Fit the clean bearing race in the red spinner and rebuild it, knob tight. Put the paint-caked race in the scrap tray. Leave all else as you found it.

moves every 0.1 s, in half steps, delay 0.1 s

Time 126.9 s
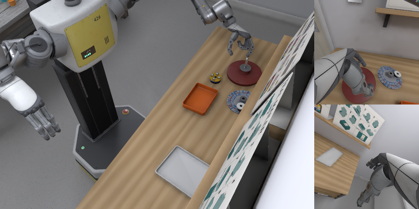C552 R406673376500600500574500432104t509490633i525612635m507613635r489613631e307651407 L581759526488578438401496515040t513488629i516410630m507453580r489456571e508706631

L415564492499490501500
L427570492499492501500
L439564494499492501500
L451554494499494501500e454566492
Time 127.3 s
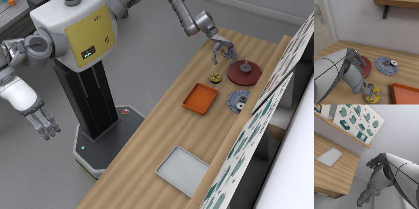C552 R406673376500600500574500432104t509490633i525612635m507613635r489613631e307651407 L561773524494578437400497506040t513488629i516410630m507453580r489456571e494729634

L463544496500496500500e466546493
L476536498
L487524501
L496510501
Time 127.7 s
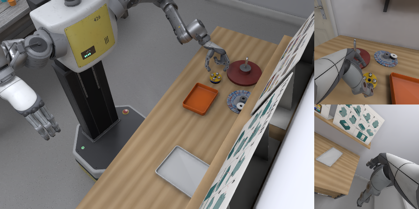C552 R406673376500600500574500432104t509490633i525612635m507613635r489613631e307651407 L555781523496578437400497503040t513488629i516410630m507453580r489456571e486741632

hold
hold
L499498501
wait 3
L500498503
hold
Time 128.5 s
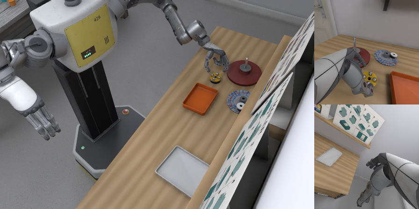C552 R406673376500600500574500432104t509490633i525612635m507613635r489613631e307651407 L555783523496578437400497503040t513488629i516410630m507453580r489456571e485742632

hold
hold
L500510492500502500500
L499522482500504500500
L498530483500504500500
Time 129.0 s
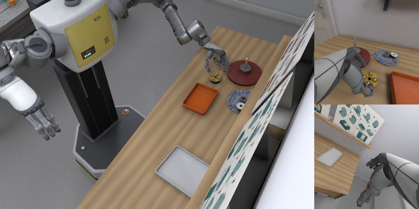C552 R406673376500600500574500432104t509490633i525612635m507613635r489613631e307651407 L555783523495578437400497503040t513488629i516410630m507453580r489456571e485742631

L497528489
L499522496500502500500
L499516499
L499508501
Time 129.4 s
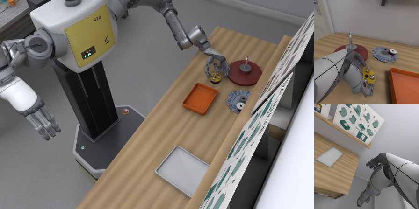C552 R406673376500600500574500432104t509490633i525612635m507613635r489613631e307651407 L555789520494578437400497506040t513488629i516410630m507453580r489456571e485746628

hold
hold
hold
hold
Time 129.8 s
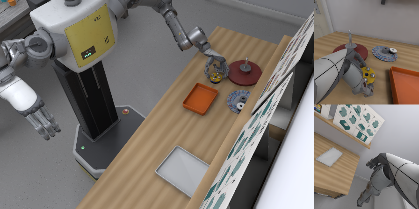C552 R406673376500600500574500432104t509490633i525612635m507613635r489613631e307651407 L555791520494578437400497506040t513488629i516410630m507453580r489456571e485747628

Lt500499498i500502498
Lt501496495i500505495
Lt502492493i501508494
Lt501496495i500505495
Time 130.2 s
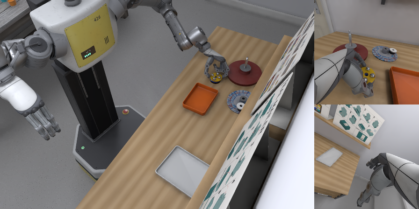C552 R406673376500600500574500432104t509490633i525612635m507613635r489613631e307651407 L555791520494578437400497506036t513485626i516414627m507453580r489456571e485747628

Lt500500501i500500501
Lt499499503i500503501m500500499r500500499
Lt500494501i501507499m500500497r500500497
Lt500495500i501505498
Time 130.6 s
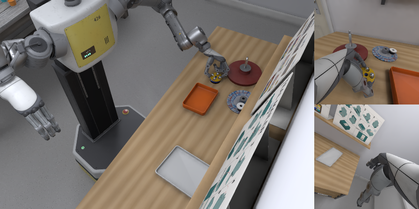C552 R406673376500600500574500432104t509490633i525612635m507613635r489613631e307651407 L555790520494578437400497506032t514483626i516417626m507453579r489456571e485747628

Lt500495499i501504498m500500497r500500497
Lt500494499i500505498m500500497r500500497
Lt500493499i500507498m500500497r500500497
Lt501492499i501508498m500500497r500500497
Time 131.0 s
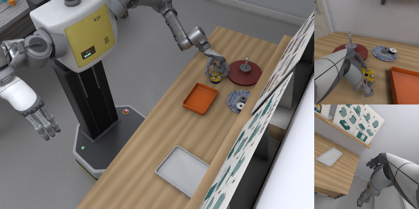C552 R406673376500600500574500432104t509490633i525612635m507613635r489613631e307651407 L555790520494578437400496506031t514483625i516418624m507453575r489456567e485747628

Lt500491499m500500497r500499497
L499498501t500490498i501509497m500500497r500499497
L499496501t500489498i501510497m500500497
L499494501t500489498m500500497r500499498
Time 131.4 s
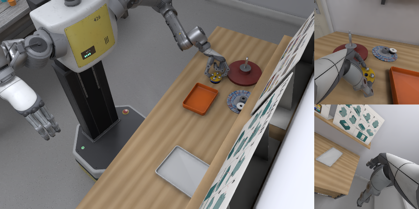C552 R406673376500600500574500432104t509490633i525612635m507613635r489613631e307651407 L555790520494578437400496506031t514483625i517418624m507453572r489455564e485747628

L500492503t501489498m500499497r500499498
L500488503t501489498
L499486501t501489498r500499499
L500480500t501489498m500499499r500499499
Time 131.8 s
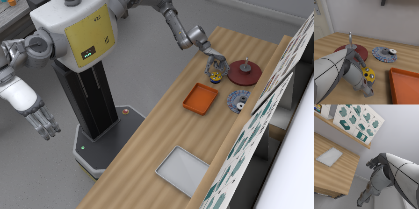C552 R406673376500600500574500432104t509490633i525612635m507613635r489613631e307651407 L555789520494578437400497506032t514483625i516418624m507452568r489454561e485746629

L501472501t501489498
L508458503t500489498
L520446506500498500500t500489498e531458509
L538434508500496500500t500489498e541448508
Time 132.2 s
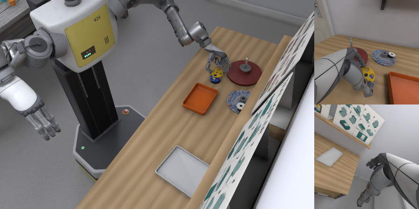C552 R406673376500600500574500432104t509490633i525612635m507613635r489613631e307651407 L556782520494578437400496506032t514483625i516418624m507451568r489453560e488742630

L555430511500496500500t500489498e548440504
L565428513500494500500t500489498e549436503
L569430515500494500500t500489498e548434501
L572444515499494499500t500489498e543446496
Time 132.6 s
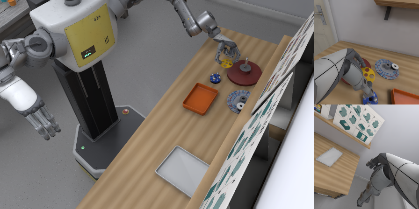C552 R406673376500600500574500432104t509490633i525612635m507613635r489613631e307651407 L568768523496578437400496502032t514483625i516418624m507451568r489453560e497730631

L573462516500492497500t500489498
L570478516501492499500t500489498
L563488515500494500500t500489498
L553496513500494500500t500489498
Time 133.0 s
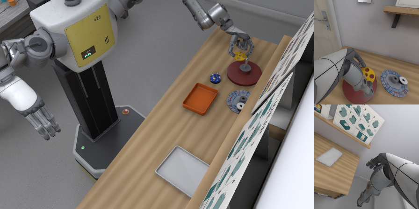C552 R406673376500600500574500432104t509490633i525612635m507613635r489613631e307651407 L584760525499578437400496497032t514483625i516418624m507451568r489453560e505721629

L544502511t500489498
L527508508t500489498
L514512503500498497500t500489498
L503510503t500489498
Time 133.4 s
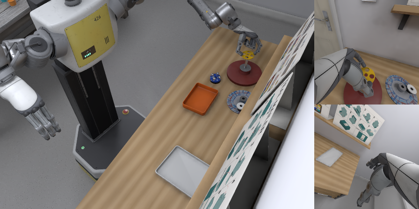C552 R406673376500600500574500432104t509490633i525612635m507613635r489613631e307651407 L592762527500578437400496495032t514483625i516418624m507451568r489453560e509720627

L500504503t500489498
Lt500489498
Lt500489498
L497498500t500489498
L497504500t500489498
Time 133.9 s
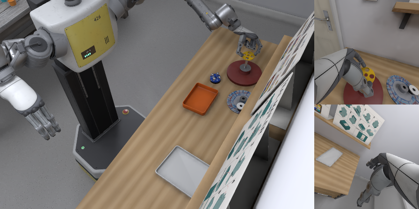C552 R406673376500600500574500432104t509490633i525612635m507613635r489613631e307651407 L592763527501578437400497494032t514483625i516418624m507451568r489453560e508722626

L497512500t500489498
L496516501t500489498
L497516500t500489498
L499516501t500489498
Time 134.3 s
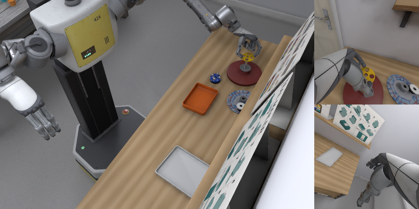C552 R406673376500600500574500432104t509490633i525612635m507613635r489613631e307651407 L592765527501578437400497494032t514483625i516418624m507451568r489453560e508724626

L499512501t500489498
L499508501t500489498
Lt500489498
L499502501t500489498
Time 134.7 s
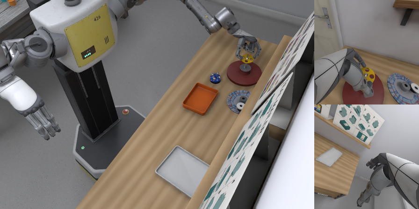C552 R406673376500600500574500432104t509490633i525612635m507613635r489613631e307651407 L592767527501578437400497495032t514483625i516418624m507451568r489453560e507726625

Lt500489498
L499500501t500489498
L499510501t500489498
L499524501t500489498
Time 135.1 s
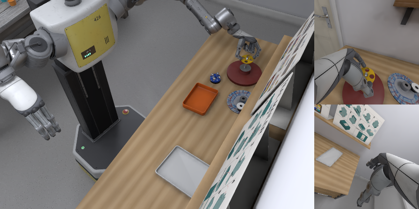C552 R406673376500600500574500432104t509490633i525612635m507613635r489613631e307651407 L592768527501578437400497494032t514483625i516418624m507451568r489453560e507726625

L499534501t500489498
L500538500t500489498
L499538501t500489498
L499536501t500488498i501509498
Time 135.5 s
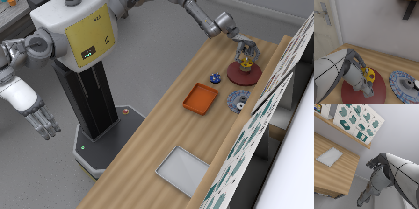C552 R406673376500600500574500432104t509490633i525612635m507613635r489613631e307651407 L592774527501578437400497495032t514483625i516418624m507451568r489453560e506731624

L499530501t500488497
L499520501t500488497
L497510500t500488498
Lt500489498e504496499
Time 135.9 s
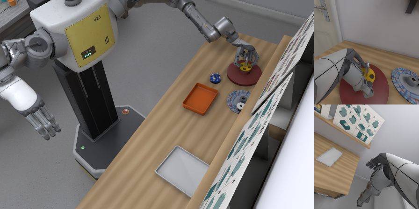C552 R406673376500600500574500432104t509490633i525612635m507613635r489613631e307651407 L592782527501578437400497495033t514483625i516418624m507451568r489453560e504736622

Lt500489498
Lt500489498
Lt500491499i501507499
L499498501t500497500i500502500
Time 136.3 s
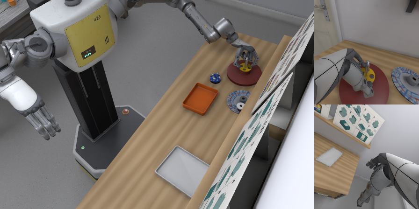C552 R406673376500600500574500432104t509490633i525612635m507613635r489613631e307651407 L592782527501578437400497494033t514483625i516418624m507451568r489453560e505735622

Lt500500501i500500501
Lt500501501i500499501
Li500498501
Lt500502501i500498501
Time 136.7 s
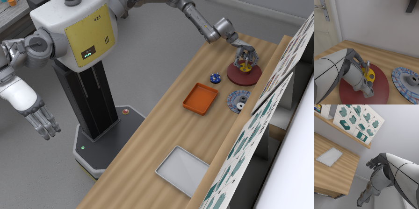C552 R406673376500600500574500432104t509490633i525612635m507613635r489613631e307651407 L592782527501578437400497494033t514483625i516418625m507451568r489453560e505735622

Lt499506503i500496503
Lt499506504i500496504
Lt499507503
Lt500501501i500498502m500501504r500501503
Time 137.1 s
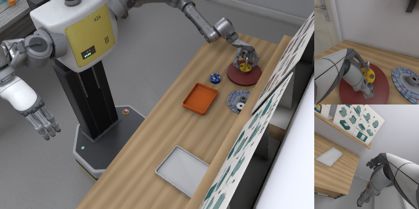C552 R406673376500600500574500432104t509490633i525612635m507613635r489613631e307651407 L592782527501578437400497494038t513487627i516414627m507451568r489453560e505735622

Lm500502507r500501505
Lt500497500i500499501m500502508r500501506
Lm500501508r500501506
L499496501r500501505
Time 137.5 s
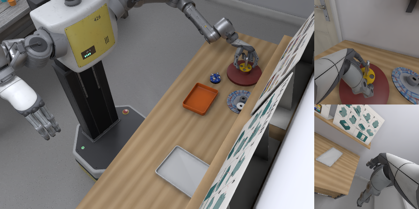C552 R406673376500600500574500432104t509490633i525612635m507613635r489613631e307651407 L592782527501578437400497494040t513488630i516411630m507453575r489455566e505735622

L499492501m500500504r500502504
L499478501
L499464501r500501502
L499450501
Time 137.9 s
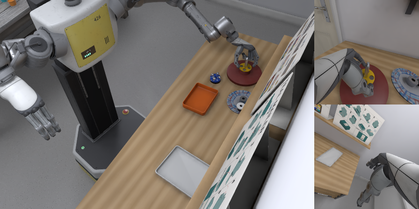C552 R406673376500600500574500432104t509490633i525612635m507613635r489613631e307651407 L592779527501578437400497494039t513488630i516411631m507453580r489457570e505734623

L499440501
L499440499
L499446499
L499456501
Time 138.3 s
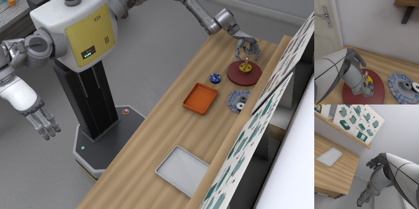C552 R406673376500600500574500432104t509490633i525612635m507613635r489613631e307651407 L592768527501578437400497494039t513488630i516411631m507453580r489457571e507727625

L499466501
L499478501
hold
hold
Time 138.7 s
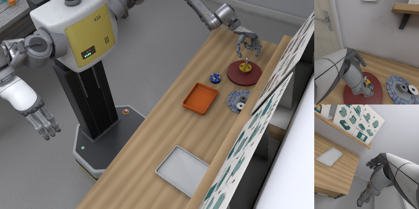C552 R406673376500600500574500432104t509490633i525612635m507613635r489613631e307651407 L592762527501578437400497494039t513488630i516411631m507453580r489457571e508722626

hold
L493480501t501498497i500503497
L486466500503502500500t501494493i500506493
L473476498511510497500t502492493i501509493
L463498496521518494500t502490495i501510496
